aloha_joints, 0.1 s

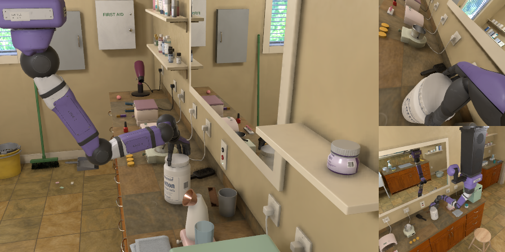R joints 78 19 87 -60 -64 26, 257 -478 204, 1 3 -100, 77 -64 -1, 93, tips 15 -12 121, 21 103 119, 5 104 122, -12 101 120, -28 93 103. Torso joints 602. Base. Camera -1255 -186 925, 91 -21 -35, -23 -97 0
[1.365, 0.333, 1.513, -1.056, -1.112, 0.454, 1.00, 0.015, -0.012, 0.121, 0.021, 0.103, 0.119, 0.005, 0.104, 0.122, -0.012, 0.101, 0.120, -0.028, 0.093, 0.103, 0.602, 0.000, 0.000, 0.000]

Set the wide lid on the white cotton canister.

[1.364, 0.327, 1.511, -1.048, -1.115, 0.445, 0.92, 0.012, 0.010, 0.123, 0.020, 0.090, 0.123, 0.005, 0.092, 0.124, -0.011, 0.094, 0.121, -0.028, 0.093, 0.103, 0.602, 0.000, 0.000, 0.000]
